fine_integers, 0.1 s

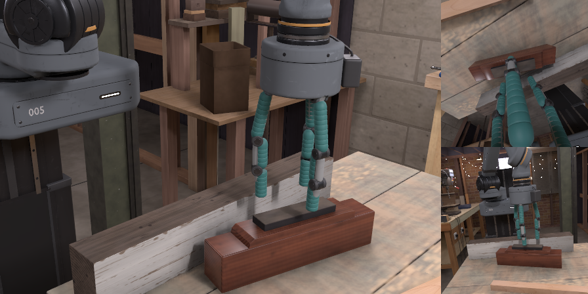R 502 163 107, 0 0 -100, 25 -97 0, 69. Camera 893 -364 418, -66 66 -36, 70 71 1
50188,16306,10717,-31161,-3915,42,6928

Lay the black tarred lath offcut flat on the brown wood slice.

50188,16307,14218,-31175,-3916,64,9509
